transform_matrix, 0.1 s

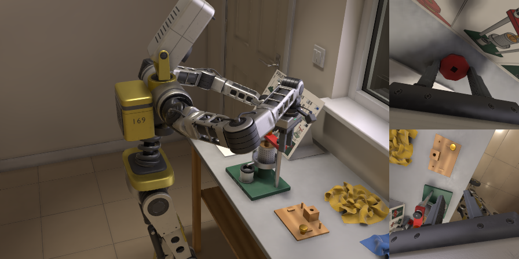R 370 -336 321, 1 0 -100, -81 -58 -1, 39. L 546 169 15, -1 0 -100, 40 -92 0, 57. Base. Camera -305 -1435 1074, 27 83 -48, 95 -31 -1
right matrix: 0.582 -0.813 0.005 0.370 -0.813 -0.582 0.002 -0.336 0.001 -0.006 -1.000 0.321; gripper: 0.039
left matrix: 0.918 0.397 -0.006 0.546 0.397 -0.918 -0.001 0.169 -0.006 -0.002 -1.000 0.015; gripper: 0.057
base: 0.000 0.000 0.000

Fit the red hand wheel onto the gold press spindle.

right matrix: 0.582 -0.814 0.006 0.370 -0.814 -0.582 0.002 -0.336 0.001 -0.006 -1.000 0.322
left matrix: 0.918 0.398 -0.004 0.546 0.398 -0.918 -0.002 0.168 -0.004 0.000 -1.000 0.048; gripper: 0.047
